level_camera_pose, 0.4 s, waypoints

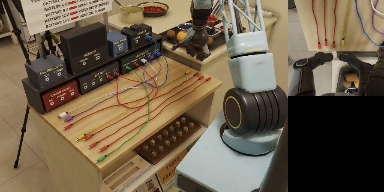R 267 707 1325, 4 98 18, -72 -9 69, 14, tips 0 -20 158, 30 124 157, 0 18 160, -30 124 157. Camera 832, 0 59 81, 100 0 0
R567677581504598518428491569014t500500500i500500500m500500500r500500500

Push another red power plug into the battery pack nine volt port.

R567686582505598518430490571015
